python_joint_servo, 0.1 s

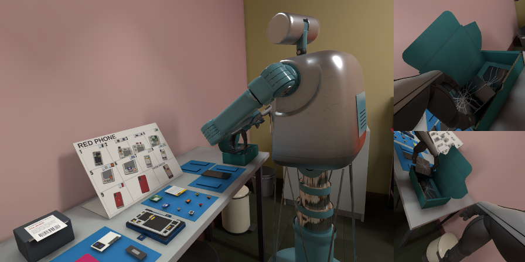R joints 1 88 -13 125 77 -40 1, 390 -328 153, 0 0 -100, 81 59 0, 96, tips 15 -12 123, 21 106 124, 4 106 125. L joints 57 19 -85 121 16 -100 85, 380 12 96, 0 0 -100, -100 9 0, 63, tips 15 -8 124, 21 -86 125, 4 -86 125. Torso joints 341. Base. Camera -271 951 433, 71 -68 -19, -70 -70 -9
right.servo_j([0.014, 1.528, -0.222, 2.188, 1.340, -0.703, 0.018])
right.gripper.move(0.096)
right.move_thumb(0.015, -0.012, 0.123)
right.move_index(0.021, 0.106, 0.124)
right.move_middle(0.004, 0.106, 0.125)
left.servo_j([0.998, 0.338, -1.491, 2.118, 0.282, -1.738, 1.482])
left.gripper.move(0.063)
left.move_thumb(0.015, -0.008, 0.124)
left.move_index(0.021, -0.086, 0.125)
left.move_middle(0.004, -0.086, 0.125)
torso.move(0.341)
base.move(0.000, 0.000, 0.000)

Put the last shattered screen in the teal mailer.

right.servo_j([0.012, 1.533, -0.221, 2.189, 1.343, -0.699, 0.018])
left.servo_j([0.991, 0.130, -1.470, 1.891, 0.248, -1.818, 1.569])
left.gripper.move(0.048)
left.move_thumb(0.016, -0.028, 0.122)
left.move_index(0.020, -0.073, 0.124)
left.move_middle(0.004, -0.079, 0.125)
